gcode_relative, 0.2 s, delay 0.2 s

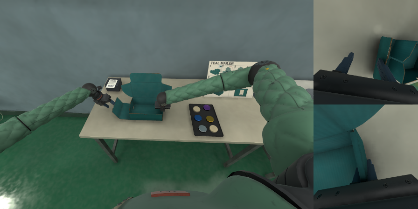R 731 -188 802, 34 -8 -94, -24 -97 0, 9. L 819 198 840, 7 -40 -91, -30 -88 36, 65. Base. Head -12 48. Camera 142 -16 1552, 65 -14 -75, -21 -98 0

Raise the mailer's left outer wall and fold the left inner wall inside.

T1 G91 G1 X0.1 Y-0.3 Z-0.2 A0.0 B0.0 C0.0 S7.3
T2 G91 G1 X-6.7 Y-30.3 Z17.1 A-2.6 B-0.4 C-0.5 S65.5
